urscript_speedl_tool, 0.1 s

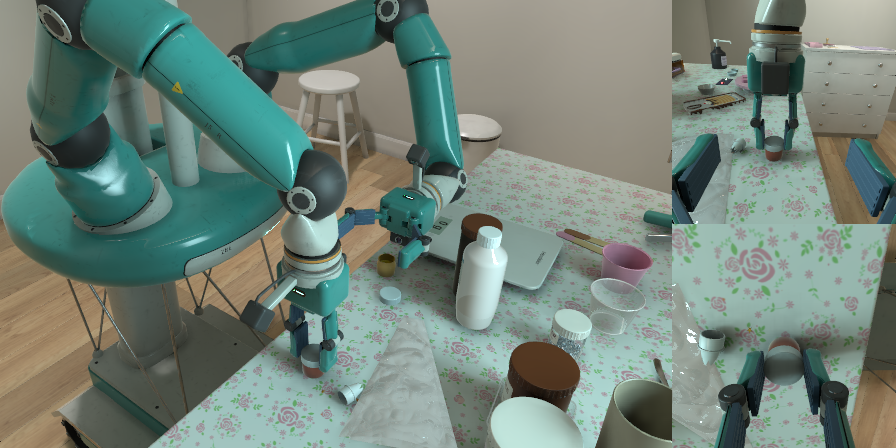R -19 507 509, 0 100 0, -82 0 57, 32. L 49 428 624, -59 0 -81, -81 0 59, 96. Camera 543, 1 53 85, 100 -2 0

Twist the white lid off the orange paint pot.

speedl(in_tool([0.000, 0.000, 0.000, 0.03, -0.01, -2.06]), a=5) # right
rq_move(255) # right
speedl(in_tool([0.000, 0.000, 0.000, 0.00, 0.00, 0.00]), a=5) # left
rq_move(0) # left
